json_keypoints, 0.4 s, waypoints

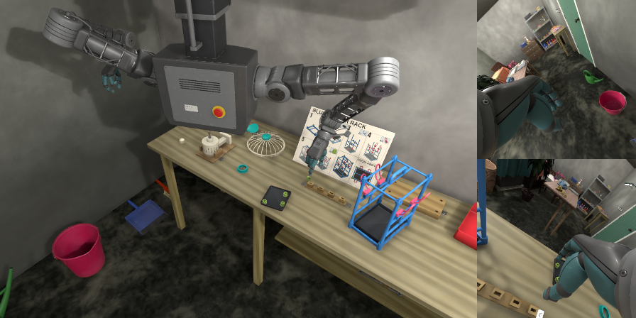R 114 -415 176, 1 2 -100, -91 42 0, 47, tips 15 4 124, 15 88 125, 6 44 74, -10 40 66. L 113 522 453, -1 1 -100, 95 -30 -1, 26, tips 15 -26 124, 24 -68 126, 6 -67 125, -10 -40 66. Base. Camera -968 -420 1078, 74 25 -63, 29 -96 -3
{"right": {"points": [113.1, -416.7, 295.9, 144.1, -428.6, 175.9, 83.4, -400.8, 175.9], "thumb": [15.0, 4.3, 124.5], "index": [15.3, 88.3, 125.4], "middle": [5.8, 43.8, 74.2], "ring": [-10.2, 40.4, 66.3]}, "left": {"points": [113.6, 521.3, 573.2, 135.1, 515.5, 453.0, 90.7, 529.4, 453.4], "thumb": [15.0, -25.9, 124.4], "index": [24.2, -67.5, 125.6], "middle": [6.3, -67.2, 125.2], "ring": [-10.0, -40.2, 65.7]}, "base": [0.0, 0.0, 0.000]}

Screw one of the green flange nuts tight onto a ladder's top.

{"right": {"points": [123.1, -415.8, 275.0, 145.7, -410.0, 155.4, 104.7, -403.0, 155.3], "thumb": [15.0, 21.8, 124.7], "index": [15.4, 71.1, 125.4], "middle": [5.8, 43.8, 74.1], "ring": [-10.2, 40.4, 66.4]}, "left": {"points": [113.7, 521.4, 573.2, 135.3, 515.6, 453.0, 90.7, 529.6, 453.4], "thumb": [15.1, -25.1, 124.5], "index": [24.3, -68.4, 125.8], "middle": [6.3, -68.1, 125.5], "ring": [-10.0, -40.6, 65.4]}}
